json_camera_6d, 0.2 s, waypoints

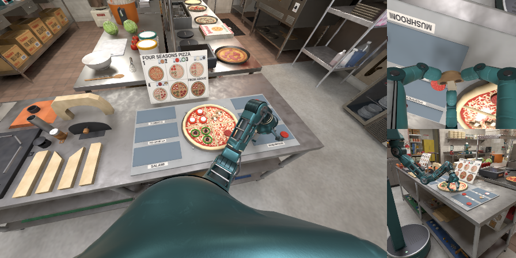R 341 24 695, 13 44 89, -99 -1 15, 36, tips 0 -27 136, 22 13 136, -22 13 136. Base. Head -10 55. Camera 650, 0 -57 -82
{"arm": {"position": [0.341, 0.024, 0.695], "rotation": [-0.070, 0.898, -0.435, -0.989, -0.006, 0.146], "gripper": 0.036, "thumb": [0.000, -0.027, 0.136], "index": [0.022, 0.013, 0.136], "middle": [-0.022, 0.013, 0.136]}, "base": [0.000, 0.000, 0.000], "head": [-0.183, 0.959]}

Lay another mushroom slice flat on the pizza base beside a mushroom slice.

{"arm": {"position": [0.331, 0.009, 0.693], "rotation": [-0.266, 0.936, -0.230, -0.935, -0.193, 0.298], "gripper": 0.021, "thumb": [0.000, -0.025, 0.135], "index": [0.018, 0.010, 0.134], "middle": [-0.019, 0.010, 0.134]}, "base": [0.000, 0.000, 0.000], "head": [-0.181, 0.959]}
